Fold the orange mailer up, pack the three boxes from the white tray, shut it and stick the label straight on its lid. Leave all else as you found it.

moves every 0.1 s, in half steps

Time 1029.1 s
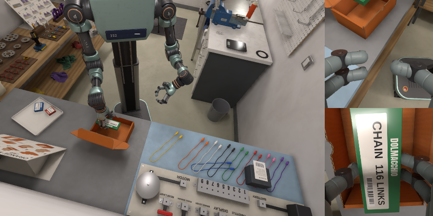C555 R437737377510599497471500404050t500467645i512534646m488534646e410689455 L513709410429567477472503596026t500522629i512479631m488479631e539687500

R499530502
R497566501
R496584502500498500500
R496580502
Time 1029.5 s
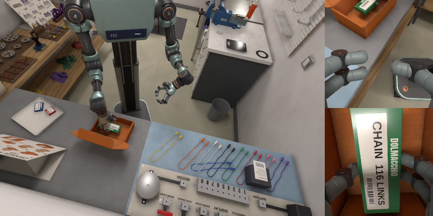C555 R437751377510600497471500404050t500467645i512534646m488534646e409689455 L513709410429567477472503596026t500522629i512479631m488479631e539687500

R496558502
R498538503
R500518500
R502512501t500512497i500490498m500491498
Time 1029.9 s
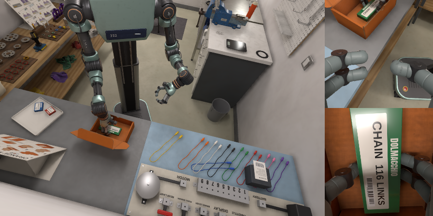C555 R437758377510600497471500404050t500467645i512534646m488534646e409689454 L513709410429567477472503596026t500522629i512479631m488479631e539687500

Rt500504500i500496500m500497500
Rt500499500i500501500m500501500
Rt500498500i500502500m500502500
Rt500497500i500503500m500504500
Rt500496500i500504500m500505500
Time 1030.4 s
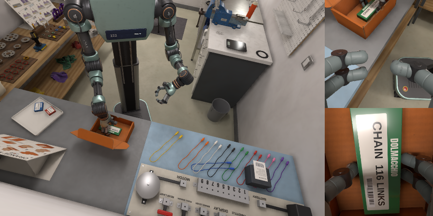C555 R437759377510599497471500404054t500464646i512536647m488536646e409689454 L513709410429567477472503596026t500522629i512479631m488479631e539687500

Rt500494500i500505500m500507501
Ri500503500
Rm500507501
Rt500499500m500506500
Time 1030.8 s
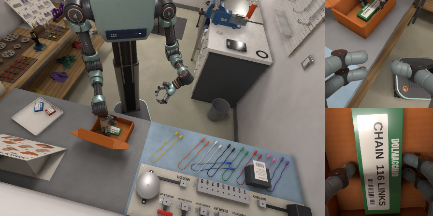C555 R437759377509599497471500404064t500459646i512540647m488540647e409689454 L513709410429567477472503596026t500522629i512479631m488479631e539687500

Rm500506500
hold
hold
R496462502
R494422501
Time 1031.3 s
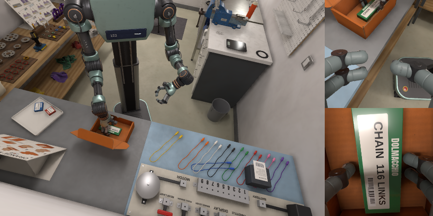C555 R437757377509600497471500404066t500459646i512540647m488544647e409689455 L513709410429567477472503596026t500522629i512479631m488479631e539687500

R488396504m500497500
R472396510501498498500t500495500i500505500m500501500
R431428518501490498500t500489500i500511500m500507500
R391464527502482501500m500508500
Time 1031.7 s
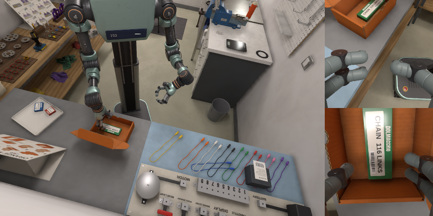C555 R431738378510599497474499403072t500455646i512544647m488545647e402689456 L514709410429566477472503596026t500522629i512479631m488479631e539687500

R368486533502476501500
R365488531501476498500
R368488530501476498500
R373488529500476500500
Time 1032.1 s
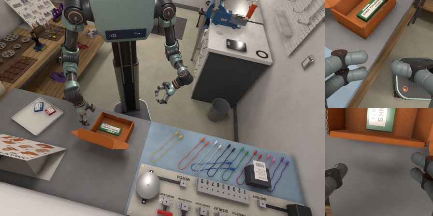C555 R407735384510599499488500401085t500448646i512550647m488551647e368681459 L513709410429567477472503596026t500522629i512479631m488479631e539687500

R374496527500478500500
R373504526500482500500
R369512524500484500500
R369514521500484500500
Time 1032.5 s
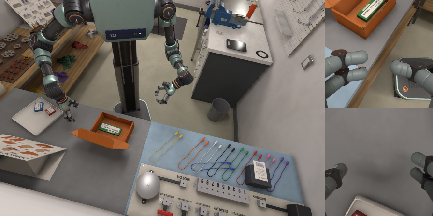C555 R381735389510599500503500400085t500448646i512550647m488551647e338656458 L513709410429567477472503596026t500522629i512479631m488479631e539687500

R366516522500484500500
R369516521501484498500
R369518521500484500500
R372516521500486500500
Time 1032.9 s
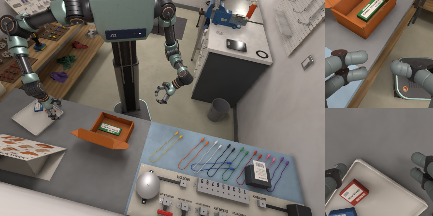C555 R350740394511599502516500401085t500448646i512550647m488551647e326629450 L513709410429567477472503596026t500522629i512479631m488479631e539687500

R373516526500486500500
R372516534500486500500
R382514548500488500500
R388512564500492500500
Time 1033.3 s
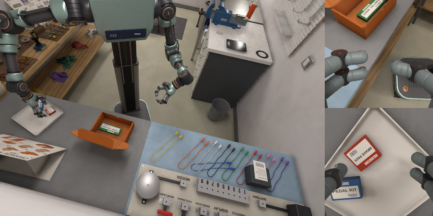C555 R328743399511599503524500403085t500448646i512550647m488551647e326623447 L513709410429567477472503596026t500522629i512479631m488479631e539687500

R388510574499494502500
R398510573499494502500
R435506552
R476502525
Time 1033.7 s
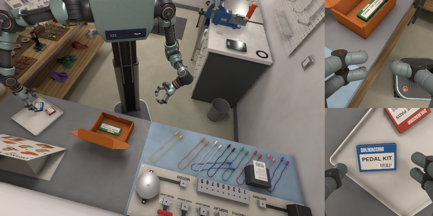C555 R305746414510599503528500404085t500448646i512550647m488551647e325624452 L513709410429567477472503596026t500522629i512479631m488479631e539687500

hold
hold
hold
hold
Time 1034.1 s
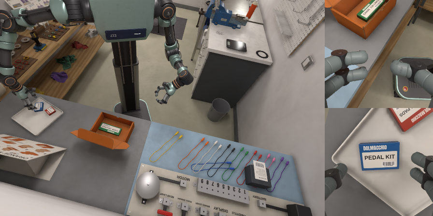C555 R304746414510599503528500404085t500448646i512550647m488551647e325624452 L513709410429567477472503596026t500522629i512479631m488479631e539687500

R501496503
R502496504
hold
hold
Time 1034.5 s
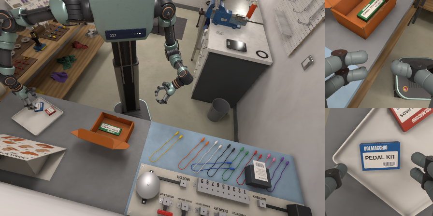C555 R304746414510599503528500404085t500448646i512550647m488551647e325624452 L513709410429567477472503596026t500522629i512479631m488479631e539687500

R502496501
hold
R501506503t500501500i500499500m500499500
R501526503
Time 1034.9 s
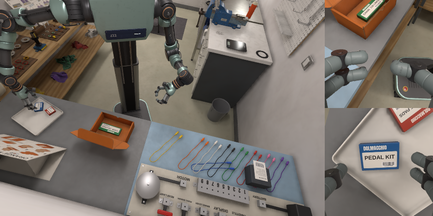C555 R304747414510599503529500404085t500448646i512550647m488551647e325625453 L513709410429567477472503596026t500522629i512479631m488479631e539687500

R502542504
R504544505
R503538502
R503530499
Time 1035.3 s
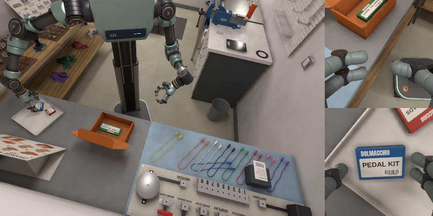C555 R304755414510599503528500404084t500449646i512550647m488550647e329641460 L513709410429567477472503596026t500522629i512479631m488479631e539687500

R503522502
R502512504
hold
hold
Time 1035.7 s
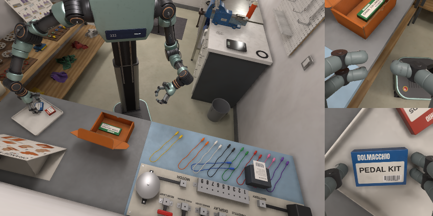C555 R305759414510599503529500404084t500449646i512550647m488550647e331645460 L513709410429567477472503596026t500522629i512479631m488479631e539687500

Rt500502500i500498500m500497500
Rt500510500i500489500m500489500
Rt500511500i500488500m500488500
Rt500510500i500489500m500488500
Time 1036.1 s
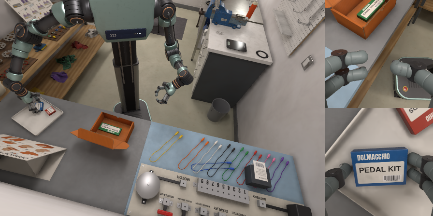C555 R305759414510599503529500404070t500456646i512542647m488545646e331645460 L513709410429567477472503596026t500522629i512479631m488479631e539687500

Rt500506500i500495500m500495500
Rt500493500i500501500m500499500
Rt500499500i500496500m500496500
Rt500506499i500491499m500491500
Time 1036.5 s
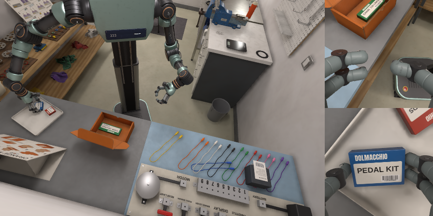C555 R305759414510599503529500404069t500455646i512540647m488542646e331645460 L513709410429567477472503596026t500522629i512479631m488479631e539687500

Rt500516498i500485498m500485499
hold
Rt500516498i500485498m500486498
Rm500486498
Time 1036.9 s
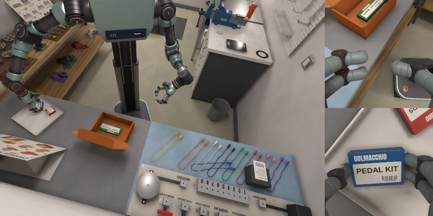C555 R305759414510599503529500404065t500457645i512538647m488539646e331645460 L513709410429567477472503596026t500522629i512479631m488479631e539687500

Rt500516498
hold
hold
R501484503
R503468499
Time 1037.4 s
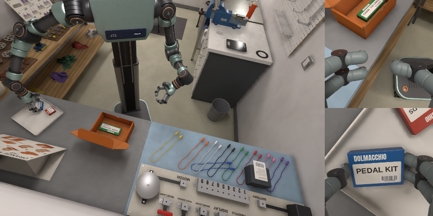C555 R305757415510599503528500404065t500456645i512538647m488538646e331644460 L513709410429567477472503596026t500522629i512479631m488479631e539687500

R517448485
R538436473
R568442457500504500500
R593460443501506498500
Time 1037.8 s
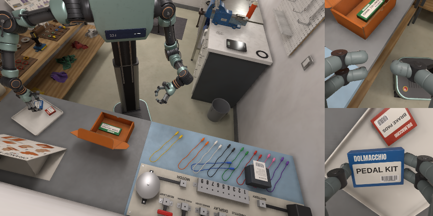C555 R311747409509600503528500404065t500456645i512538647m488538646e325626452 L513709410429567477472503596026t500522629i512479631m488479631e539687500

R610470435501508498500
R615472443500508500500
R620474459498510499500
R627476471498514499500
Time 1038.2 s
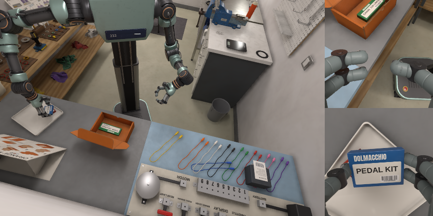C555 R338742396510599502521500402065t500456645i512538647m488538646e326621445 L513709410429567477472503596026t500522629i512479631m488479631e539687500

R630478480500516500500
R632478481500516500500
R629478482498516499500
R632478481498516499500
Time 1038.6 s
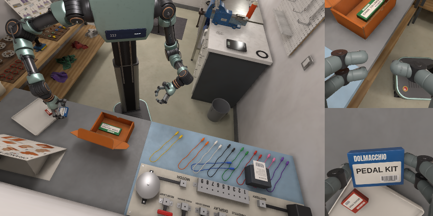C555 R365737392510599501510500400065t500456645i512538647m488538646e329638454 L513709410429567477472503596026t500522629i512479631m488479631e539687500

R632480481500514500500
R635480481500516500500
R633482483500524500500
R635486484500534500500
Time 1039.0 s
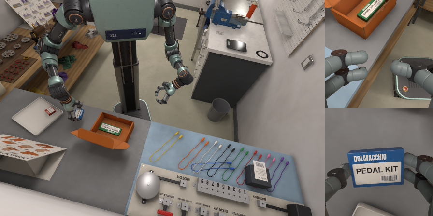C555 R392734388511599500495500400065t500456645i512538647m488538646e347667459 L513709410429567477472503596026t500522629i512479631m488479631e539687500

R633494483500538500500
R630502480500540500500
R625510477500528500500
R627518471500514500500
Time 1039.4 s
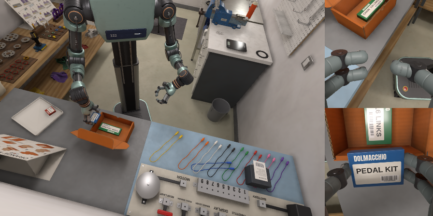C555 R418735382511599498472501404065t500456645i512538647m488538646e381686459 L513709410429567477472503596026t500522629i512479631m488479631e539687500

R598516478
R548506490
R507500500
hold
